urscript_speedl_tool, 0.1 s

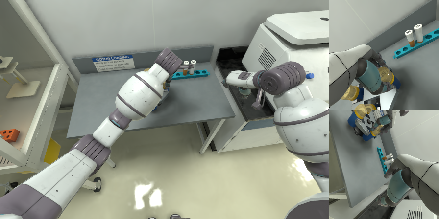R 327 532 470, 30 91 30, -69 0 72, 42, tips 21 16 153, 21 100 155, 8 55 93. L 2 595 592, -1 100 1, 25 1 -97, 42, tips 22 -26 153, 33 -89 154, 8 -89 154. Base. Camera 1499, 0 83 56, 100 0 0

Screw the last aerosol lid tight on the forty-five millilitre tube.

speedl(in_tool([0.000, 0.000, 0.000, 0.00, 0.00, 0.00]), a=5) # right
rq_move(165) # right
set_thumb([0.000, 0.000, 0.000]) # right
set_index([0.000, 0.000, 0.000]) # right
set_middle([0.000, 0.000, 0.000]) # right
speedl(in_tool([-0.003, 0.002, 0.008, -0.03, 0.01, 1.98]), a=5) # left
rq_move(197) # left
set_thumb([0.000, 0.000, 0.000]) # left
set_index([0.000, 0.000, 0.000]) # left
set_middle([0.000, 0.000, 0.000]) # left
set_base([0.000, 0.000, 0.00])
